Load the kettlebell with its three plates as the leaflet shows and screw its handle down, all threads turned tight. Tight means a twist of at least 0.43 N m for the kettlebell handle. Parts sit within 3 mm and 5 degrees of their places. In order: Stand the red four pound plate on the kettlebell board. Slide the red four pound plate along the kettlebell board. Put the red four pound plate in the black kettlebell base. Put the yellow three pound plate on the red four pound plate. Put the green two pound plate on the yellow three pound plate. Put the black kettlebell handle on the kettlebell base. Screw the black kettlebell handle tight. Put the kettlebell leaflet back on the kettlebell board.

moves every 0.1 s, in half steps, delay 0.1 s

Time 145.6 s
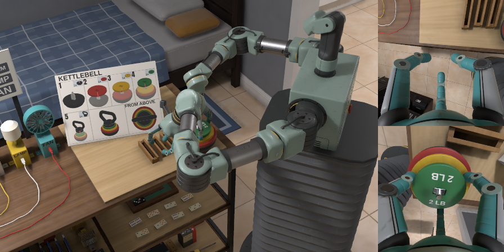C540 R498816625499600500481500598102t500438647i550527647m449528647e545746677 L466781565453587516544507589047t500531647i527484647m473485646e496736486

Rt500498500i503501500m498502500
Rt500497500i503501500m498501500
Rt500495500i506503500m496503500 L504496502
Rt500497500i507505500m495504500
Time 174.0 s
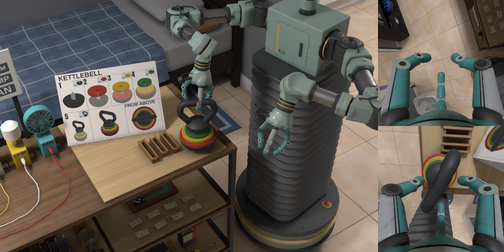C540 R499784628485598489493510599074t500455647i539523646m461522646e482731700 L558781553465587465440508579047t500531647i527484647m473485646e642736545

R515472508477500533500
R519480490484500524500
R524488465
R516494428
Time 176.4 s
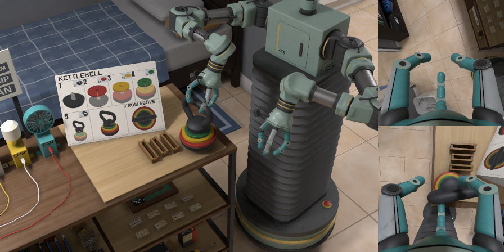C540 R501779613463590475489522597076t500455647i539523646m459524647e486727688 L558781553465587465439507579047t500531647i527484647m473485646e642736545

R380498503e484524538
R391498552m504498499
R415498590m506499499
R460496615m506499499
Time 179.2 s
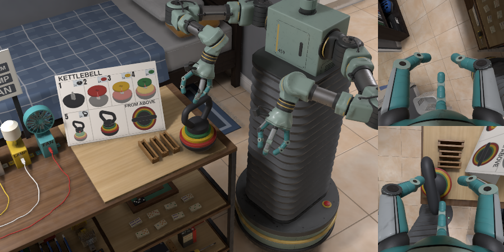C540 R498779629463589474489523597072t500455647i539523646m465524646e482728703 L558781553465587465440508579047t500531647i527484647m473485646e642736545

R482498383m494497501
R434498406
R401498440m499497500
R382498488m501497499
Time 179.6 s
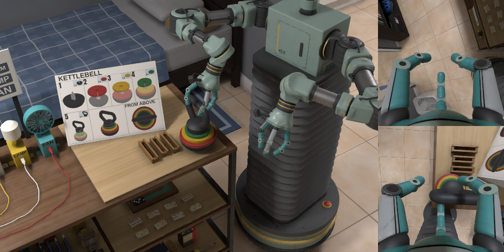C540 R499780610463590475489522597076t500455647i539523646m458523647e486728687 L558781553464587465439507579047t500531647i527484647m473485646e642736545

R383498533m503497499
R406498576m505499499
R439498607m506499499
R487500622m507503500
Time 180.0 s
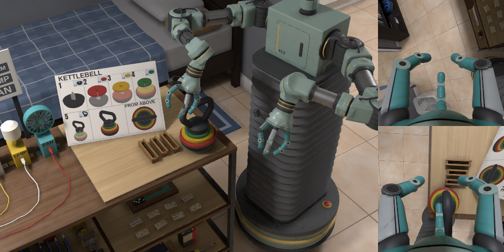C540 R481780611463590475489523597076t500455647i539523646m455518646e484730694 L558781553465587465440508579047t500531647i527484647m473485646e642736545

R529500622m505506500
R561500596m502504501
R569498565m500502501
R552498533m499501501
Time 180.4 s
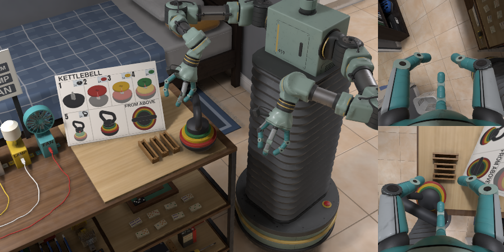C540 R481780630463589474489524597073t500455647i539523646m463521646e481730712 L558781553464587465440508579047t500531647i527484647m473485646e642736545

R530498513m499501500
hold
hold
hold
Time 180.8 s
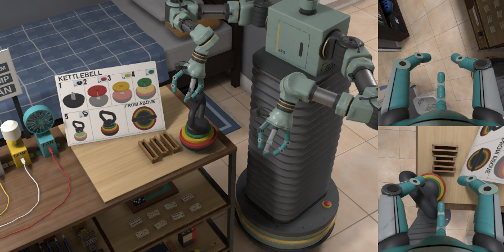C540 R488780634463589474489523597074t500455647i539523646m462522647e481729713 L558781553465587465439507579047t500531647i527484647m473485646e642736545

hold
hold
hold
R500498500
hold
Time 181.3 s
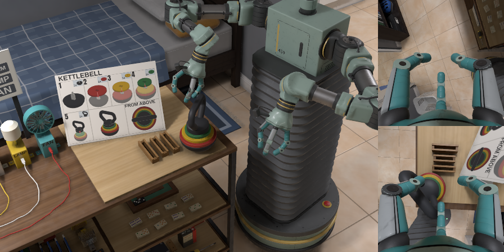C540 R488780634463589475489523597074t500455647i539523646m462523647e481729713 L558781553465587465440508579047t500531647i527484647m473485646e642736545

hold
hold
R502498502
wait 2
R502496500502494500500t500492500i507504500m492504500
R504494498506488501500t500488500i510506500m489506500
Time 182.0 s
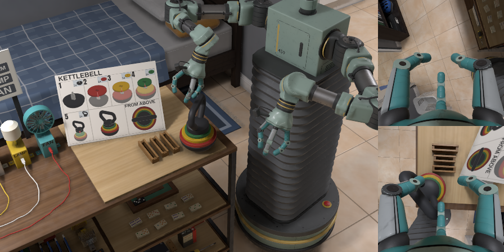C540 R488780633463589475489523597074t500455647i539523646m461523647e481729713 L558781553465587465439508579047t500531647i527484647m473485646e642736545

R506490495510478501500
R507486491516470500500
R509484489518462500500
R509482487520458500500
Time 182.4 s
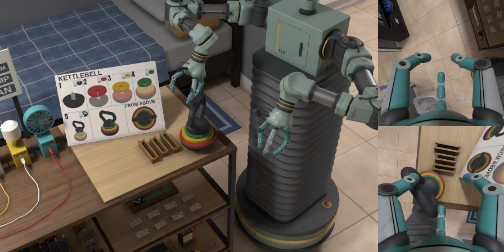C540 R488779632466591476477517596097t500444647i549528647m451528647e481728712 L558781553465587465439508579047t500531647i527484647m473485646e642736545

R511484489520456500500
R509482489522456502500
R511484489520456502500
R511486489520454500500
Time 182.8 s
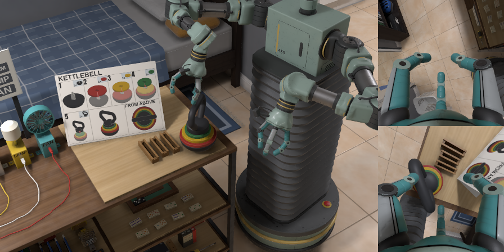C540 R490776630471593479454505588097t500443647i549529646m451528647e482724709 L558781553465587465439508579047t500531647i527484647m473485646e642736545

R513490493518454498500e504492481
R516494496518454498500
R518498500516456498500
R518500500516456498500
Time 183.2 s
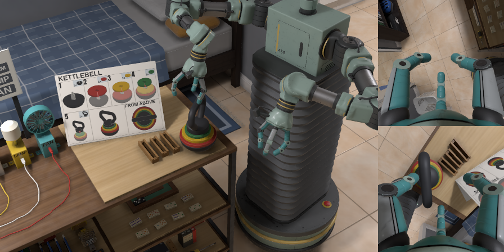C540 R492775629476596483432496573097t500443647i549529646m451528647e483721706 L558781553465587465440508579047t500531647i527484647m473485646e642736545

R518500500516454496500
R518500500516454496500
R518500500516454496500
R518500500516454496500
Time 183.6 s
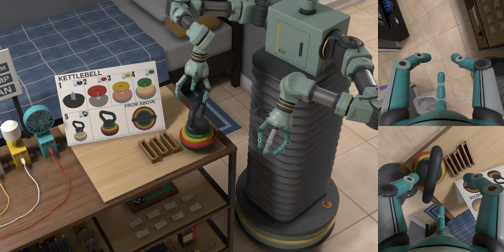C540 R495776628482597486416492553097t500443647i549529646m451528647e483719704 L558781553465587465440508579047t500531647i527484647m473485646e642736545

R518500500514454497500
R518500500514454497500
R518500502512454495500
R518500502511454493500
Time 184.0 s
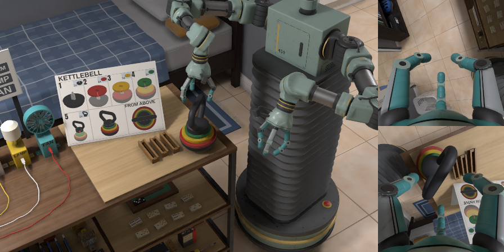C540 R498776628487599490405490528097t500443647i549529646m451528647e484717702 L558781553465587465439508579047t500531647i527484647m473485646e642736545

R516500502509454493500
R518502500509452493500
R518500500509452493500
R518500500509452493500
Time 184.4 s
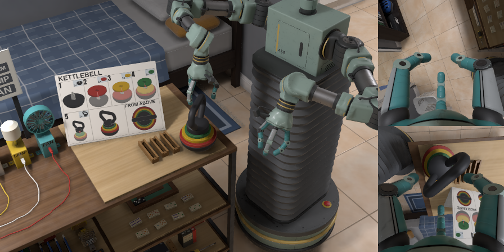C540 R501777628493600494400493501097t500443647i549529646m451528647e485716700 L558781553465587465439508579047t500531647i527484647m473485646e642736545

R518500500509454493500
R518502500507454493500
R514510501507460493500
R512518503506468495500
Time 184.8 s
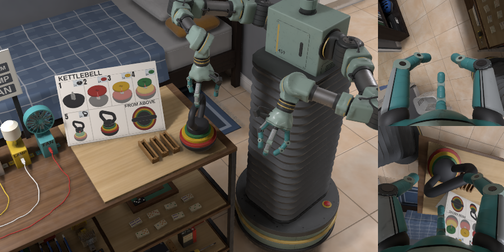C540 R504777628498600498403497474097t500443647i549529646m451528647e486715698 L558781553465587465439508579047t500531647i527484647m473485646e642736545

R508530503
R506538501502494498500
R504536500502510498500
R502526496500524500500
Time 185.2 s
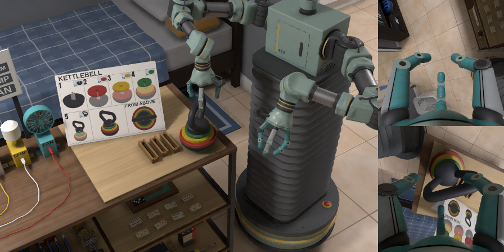C540 R505783628500600500407500464097t500443647i549529646m451528647e486717696 L558781553465587465440508579047t500531647i527484647m473485646e642736545

R501512494500538500500
R503504492500544500500
R503500492500548500500
R503498490500550500500
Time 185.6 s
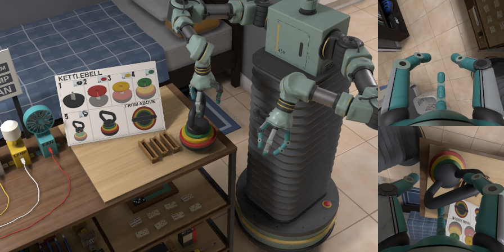C540 R505785626500600500401500484097t500443647i549529646m451528647e485720694 L558781553465587465440508579047t500531647i527484647m473485646e642736545

R501498490500550500500
R499498490500550500500
R499498492500550502500
R497498492500550502500
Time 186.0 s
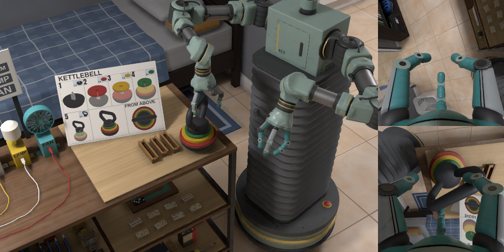C540 R506785624500600500401500512098t500443647i549526646m450530647e486721692 L558781553464587465439508579047t500531647i527484647m473485646e642736545

R497498492500550500500i500504500e501518488
R495498492498552500500m501496500
R495498492500552500500i502507500
R493498495500554500500i502509500m503492501
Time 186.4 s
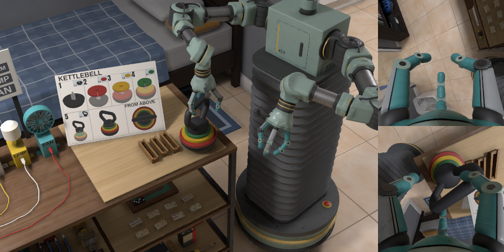C540 R505785622500600500406500535099t500443647i549521646m449536646e486723691 L558781553464587465439507579047t500531647i527484647m473485646e642736545

R493498495500554500500i502512500m504490501
R493498495500554500500i503515500m504488501
R491498495500554500500i503517500m505485501
R491498495500556500500i503520500m505483501
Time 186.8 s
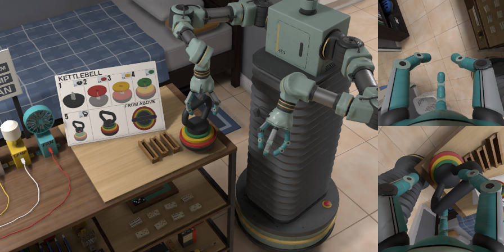C540 R504785620500600500421500561099t500443647i550516646m450540646e486724689 L558781553464587465439507579047t500531647i527484647m473485646e642736545

R489498495500556500500i503521500m505482501
R490498497500554500500i503523499m505480500
R492498499500546500500i504524499m506478500
R494498501500536498500i504525498m506477500
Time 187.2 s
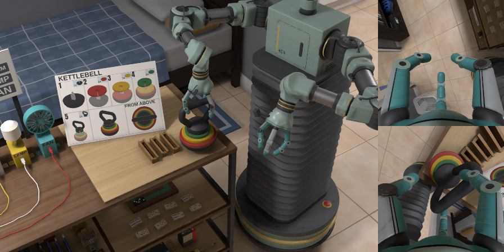C540 R503785619499600500440500580099t500443647i550518647m450538646e486725688 L558781553464587465439507579047t500531647i527484647m473485646e642736545

R496498502500524498500i504526498m507476500
Ri504527497m507475499
Ri503526497m508475499
R498498502500510500500i503526496m507475498
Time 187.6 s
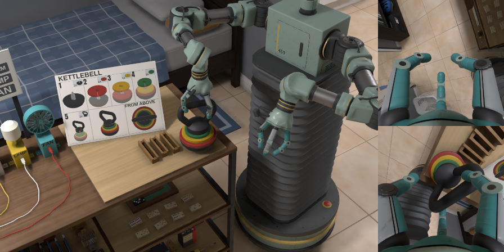C540 R502785619500600500448500585099t500443647i551524647m450533646e486726688 L558781553464587465440507579047t500531647i527484647m473485646e642736545

Ri501525496m506475498
R500496502i501524496
Ri501523496
hold
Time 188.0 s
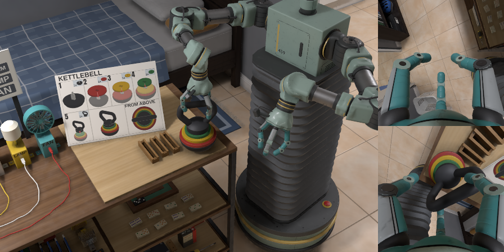C540 R502786619500600500448500585099t500443647i550531646m450527646e486726688 L558781553464587465440508579047t500531647i527484647m473485646e642736545

Ri501519497
Rm507482499
Ri501512498m506487499
Ri500511498m505489499
R500494504500502500500i500509498m505490499
